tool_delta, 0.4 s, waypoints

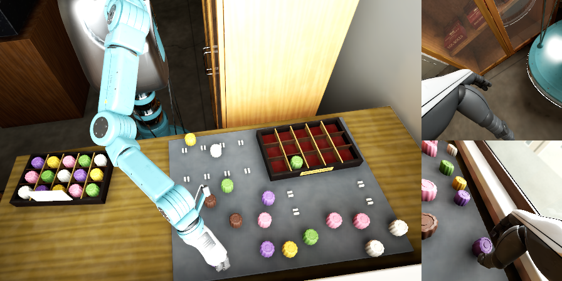R -38 769 170, 0 100 0, 64 0 -77, 28, tips 15 17 124, 15 77 125, 6 44 74. L -454 1149 1262, -32 94 -11, -89 -34 -30, 96, tips 15 12 123, 21 -106 124, 4 -106 125. Base. Camera 1642, -5 81 58, 100 6 0

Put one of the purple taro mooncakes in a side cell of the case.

R500499510500500499500t500501500i500499500m500500498 L500500500501500500500 B500500500
